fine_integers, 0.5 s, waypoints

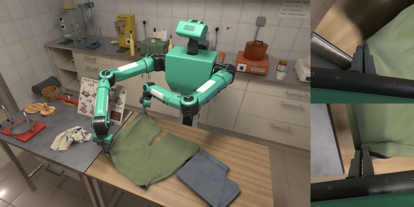R 728 -311 88, 4 0 -100, -16 99 -1, 3. L 316 -265 106, 16 -21 -97, 78 62 -1, 2. Camera 1311 291 985, -74 -34 -58, -41 91 0
72812,-31075,8758,-2451,30946,-36,337,31567,-26500,10615,12584,26156,-1755,234

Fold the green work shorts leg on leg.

73842,-26432,13374,963,30983,-44,491,32152,-20977,17911,9768,27907,-1046,396
